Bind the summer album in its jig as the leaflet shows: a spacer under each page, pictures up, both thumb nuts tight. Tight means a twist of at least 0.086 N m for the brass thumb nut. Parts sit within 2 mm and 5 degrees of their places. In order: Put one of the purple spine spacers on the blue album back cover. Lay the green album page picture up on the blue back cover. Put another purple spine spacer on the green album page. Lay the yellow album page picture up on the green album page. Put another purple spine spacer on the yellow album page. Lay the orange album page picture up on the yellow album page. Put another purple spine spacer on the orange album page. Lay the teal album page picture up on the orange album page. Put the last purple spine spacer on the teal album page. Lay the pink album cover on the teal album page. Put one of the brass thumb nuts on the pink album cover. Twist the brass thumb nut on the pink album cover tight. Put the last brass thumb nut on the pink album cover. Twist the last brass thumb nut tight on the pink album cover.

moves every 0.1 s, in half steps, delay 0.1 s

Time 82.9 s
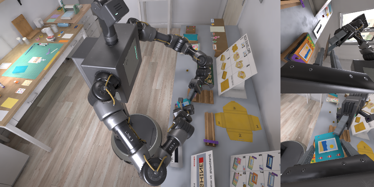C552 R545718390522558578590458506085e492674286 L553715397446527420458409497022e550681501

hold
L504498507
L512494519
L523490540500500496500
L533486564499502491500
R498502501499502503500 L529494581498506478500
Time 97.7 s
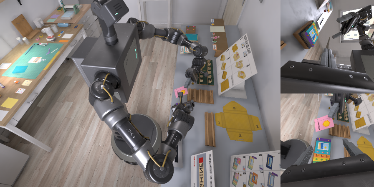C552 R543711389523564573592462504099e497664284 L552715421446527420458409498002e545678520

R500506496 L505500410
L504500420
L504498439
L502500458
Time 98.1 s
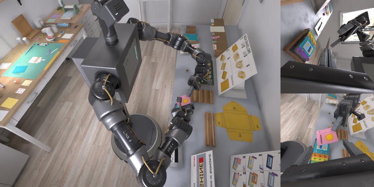C552 R543712387524559578590457505099e491666281 L553715403446527420458409498002e549681505

L502500480
R500500500
hold
hold
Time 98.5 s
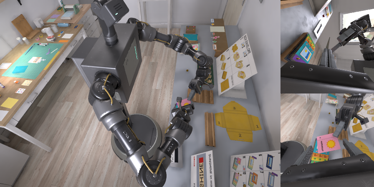C552 R543712387524559578590457505099e491666281 L553715397446527420458409497002e550681500

hold
hold
R504512510501498502500
R507526519
R512532519
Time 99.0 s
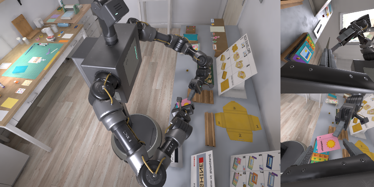C552 R543712387523558578590458505099e492666282 L553715397446527420458409497002e550681500

R512528511500498500500
R508518505
hold
hold
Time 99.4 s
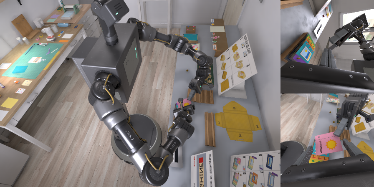C552 R545718390522558578591458506099e494670285 L553715397446527420458409497002e550681500

hold
R500500500500500500482
hold
hold
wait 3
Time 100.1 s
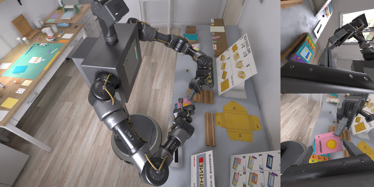C552 R545718390522558578591458506099e494670285 L553715397446527420458409497002e550681500

hold
hold
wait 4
L500498500500498500520
hold
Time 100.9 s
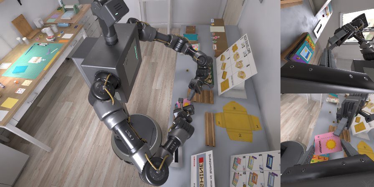C552 R545718390522558578591458506085e494670285 L553715397446527420458409497002e550681500

hold
hold
hold
hold
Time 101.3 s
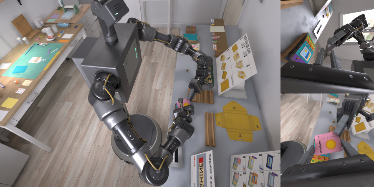C552 R545718390522558578591458506085e494670285 L553715397447527420458409497022e550681501

L503500505
L511496517
L522488536
L532482555
R500502500499502503500 L537482574
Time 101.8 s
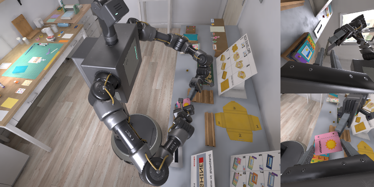C552 R545718390522558578591458506085e494670285 L555714400447527420458409497022e550680503

R498508501500506507500 L532484589
R497520502501512516500 L527484596
R496532500503516527500 L522486599
R493542500503520536500 L521486600
